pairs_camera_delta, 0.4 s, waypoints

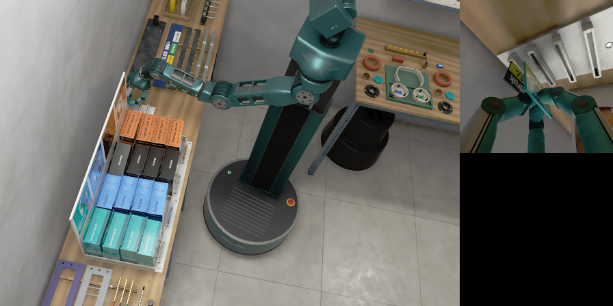R -418 -219 1848, -51 66 55, 45 75 -49, 0, tips 0 -6 152, 10 6 153, -7 4 152. Base. Camera 1594, 15 -50 -85

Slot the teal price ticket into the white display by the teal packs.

position x=+153 y=+26 z=-4 rotation rx=+0.0 ry=+0.0 rz=-0.1 grip=-1 thumb thumb_x=+0 thumb_y=+11 thumb_z=-6 index index_x=-15 index_y=-9 index_z=-9 middle middle_x=+13 middle_y=-8 middle_z=-9 | base forward=+0 left=+0 turn_left=+0.0
